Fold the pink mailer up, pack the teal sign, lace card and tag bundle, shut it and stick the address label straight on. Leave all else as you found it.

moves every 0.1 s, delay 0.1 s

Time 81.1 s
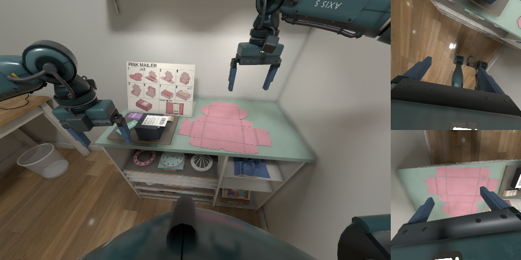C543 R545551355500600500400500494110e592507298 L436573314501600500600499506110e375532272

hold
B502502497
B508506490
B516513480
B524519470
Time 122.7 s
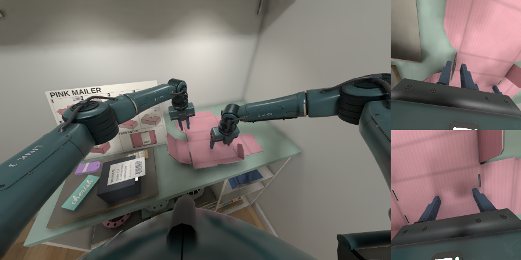C543 R530624355496598518597500523077e588535309 L488613373510599502598489519021e443551309

L501513501500500500495
L501506501
hold
hold
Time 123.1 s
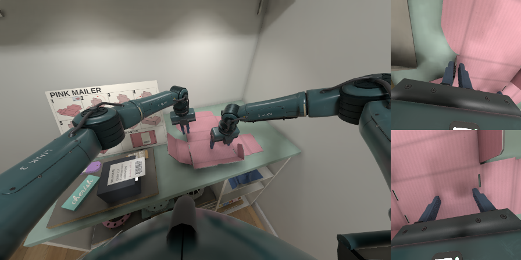C543 R530624355496598518597500523077e588535309 L489618373510599502598490518012e444553308

L500501501500500500497
L500501501500500500497
L500501501500500500497
hold
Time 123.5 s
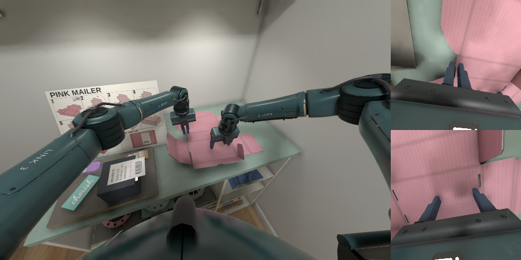C543 R530624355496598518597500523077e588535309 L489618373510599502598490518009e444553308

L501501501500500500497
hold
L502500501
L503496496502500500505
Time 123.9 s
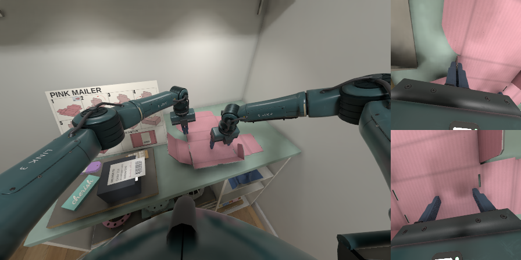C543 R530624355496598518597500523077e588535309 L488618373509600502598490519002e444553309

L505492490505500501500
L506489485505501501500
L507490482504501501500
L508492480504501501505
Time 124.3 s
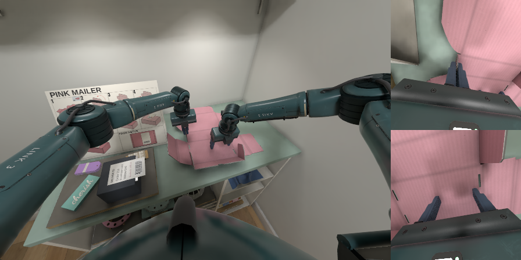C543 R530624355496598518597500524077e588535309 L488616370506599510598492519003e436551308

L510494479504501500500
L511498479504501500500
L511502478504502500500
L511507479504502500500
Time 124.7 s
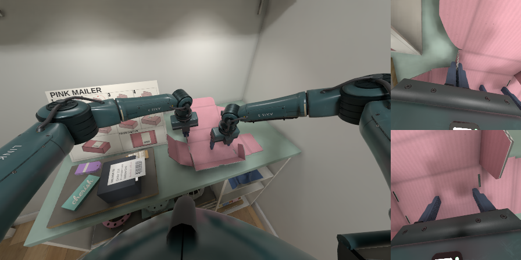C543 R530624355496598517597500525077e588535309 L489614363502598519598494519003e429548308

L511511479503502500500
L511515479502502500500
L510519482502502501500
L509521487500501503500
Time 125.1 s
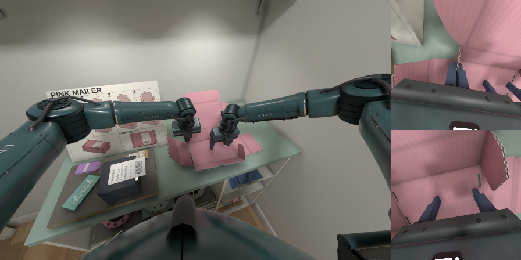C543 R530624355496598518597500524077e588535310 L491615356498596529598497519003e426547308

L507521493497500504500
L505517497497500503500
L503514500497501500505
hold
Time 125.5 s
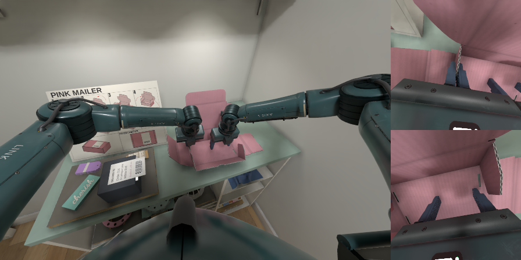C543 R530624355496598518597500524077e588535310 L492618353492596529598502521004e430548309

L502511501498502500500
hold
hold
L502510502
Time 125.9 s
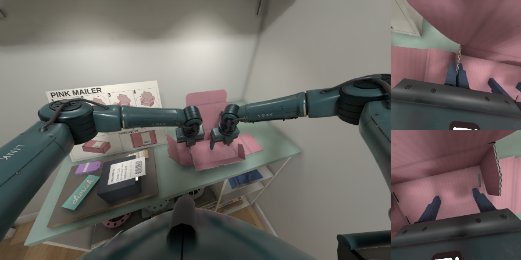C543 R530624355496598518597500524077e588535310 L492619353492596528598502521003e430548309

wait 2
L502512499499501499504
L502515497499500499500
L503517494498499499500
L503516494497499500500
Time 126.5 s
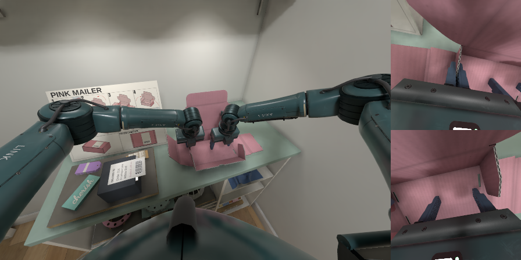C543 R530624355496598518597500524077e588535310 L492619352492595529598501522003e430548309

L502514495
hold
hold
L502510498497501501504
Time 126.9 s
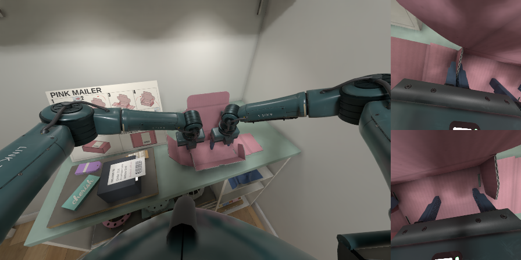C543 R530624355496598518597500524077e588535310 L493621351492595529597501524003e430549308

hold
hold
R502512499 L502510498497502501490
R503507498
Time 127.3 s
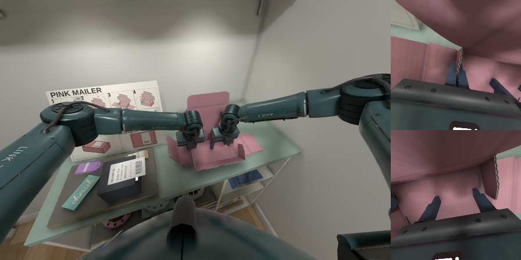C543 R530624355496598518597500524077e588535310 L493621351492596529597501525002e430549309

R504488495
R504466491
R502450494500500500500
R503451496499497499487 L500509497497501501500
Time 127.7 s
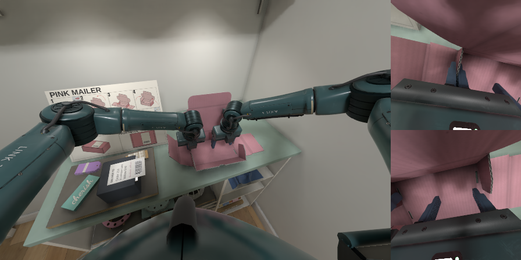C543 R531617352496598517597500523077e591531307 L493621350492595529597500524002e430549308

R505463497499489499500e509479490
R509477495499481498500e511487490
R511488493500475496500
R513496492499471496500
